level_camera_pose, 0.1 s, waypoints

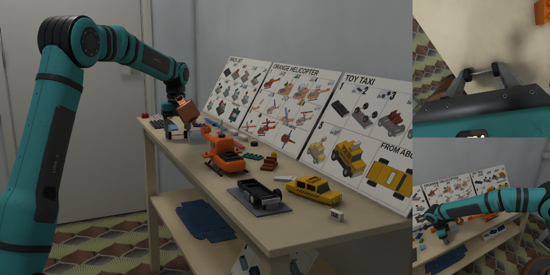R -113 383 1503, 0 100 0, 98 -1 20, 69. Camera 1202, 0 26 97, 100 2 0
R472596626500600500598499520069

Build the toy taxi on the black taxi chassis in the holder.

R474578621500600500598500520060
